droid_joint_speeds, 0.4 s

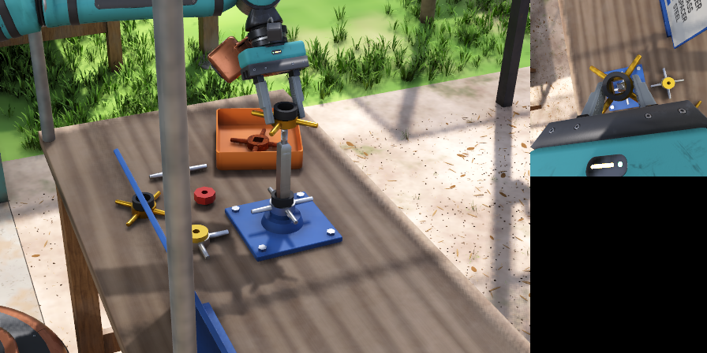R joints 14 5 85 -33 83 -102, 682 -284 239, -1 -55 -83, -100 1 0, 47. Camera 103 -1528 951, 34 78 -52, 92 -40 1

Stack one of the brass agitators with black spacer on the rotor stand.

[0.00, -0.01, 0.21, -0.02, -0.17, 0.12, 0.69]
